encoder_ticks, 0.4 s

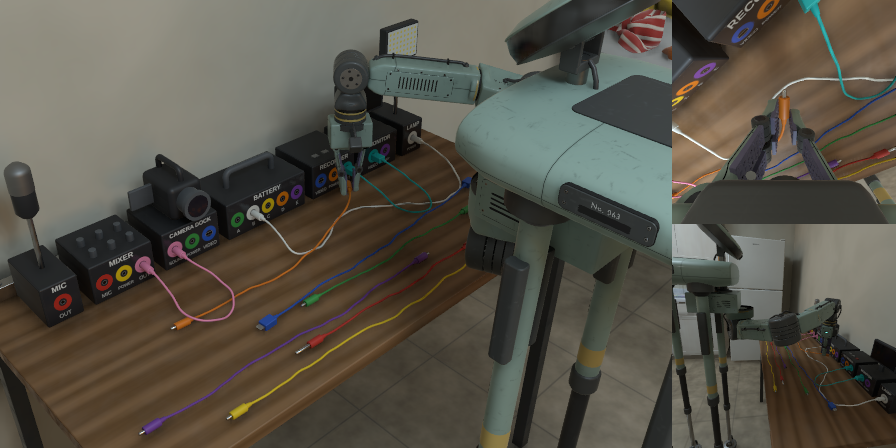R joints 67 103 -78 111 107 -96 83, 663 -68 88, 0 0 -100, -58 -81 0, 13. Torso joints 576. Base. Camera -337 893 905, 61 -57 -55, -68 -74 0
2807,3225,1162,3315,3267,956,2988,13,576,0,0,2048

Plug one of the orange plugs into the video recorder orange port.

2810,3188,1156,3249,3223,930,2726,0,576,0,0,2048
